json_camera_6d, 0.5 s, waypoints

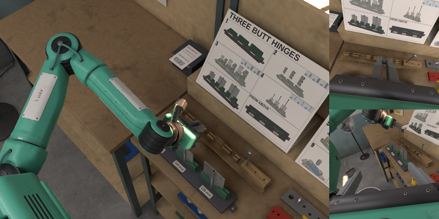R 164 360 848, -38 -47 80, 91 -35 23, 110. L 103 51 1144, 61 -10 79, 67 59 -44, 11. Base. Camera 1227, -5 -56 -83
{"right": {"position": [0.164, 0.360, 0.848], "rotation": [-0.170, -0.813, -0.557, 0.909, -0.347, 0.231], "gripper": 0.110}, "left": {"position": [0.103, 0.051, 1.144], "rotation": [0.425, -0.797, -0.428, 0.673, 0.595, -0.440], "gripper": 0.011}, "base": [0.000, 0.000, 0.000]}

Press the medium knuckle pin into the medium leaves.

{"right": {"position": [0.164, 0.360, 0.848], "rotation": [-0.170, -0.814, -0.556, 0.909, -0.347, 0.231], "gripper": 0.110}, "left": {"position": [0.055, 0.063, 1.142], "rotation": [0.427, -0.797, -0.427, 0.674, 0.596, -0.436], "gripper": 0.000}, "base": [0.000, 0.000, 0.000]}
